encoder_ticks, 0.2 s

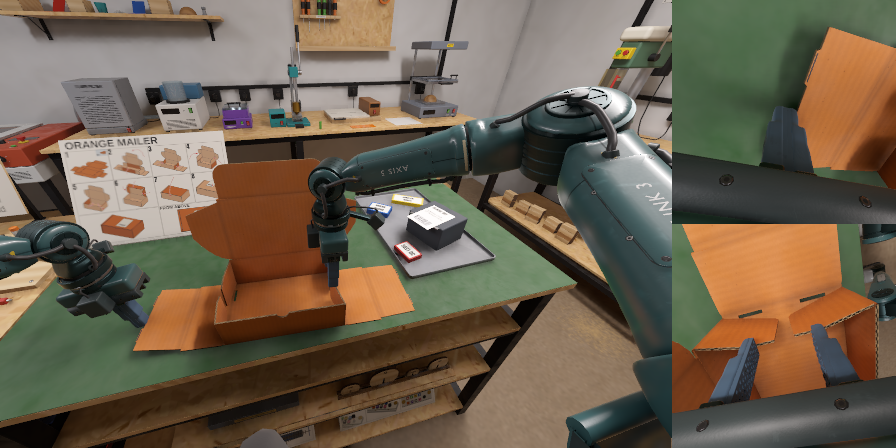R joints 109 24 -119 91 -70 70 -26, 483 -102 84, -2 1 -100, -100 9 2, 51. L joints 98 52 -114 89 -76 68 -148, 498 286 28, -1 -16 -99, 0 -99 16, 0. Torso joints 407. Base. Camera 112 -20 472, 79 -20 -57, -24 -97 0
3290,2321,695,3082,1251,2845,1751,51,3164,2642,747,3055,1184,2819,359,0,407,0,0,2048

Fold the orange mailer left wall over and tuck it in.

3271,2319,685,3075,1246,2837,1745,54,3150,2675,773,3023,1308,2805,319,0,405,0,0,2048
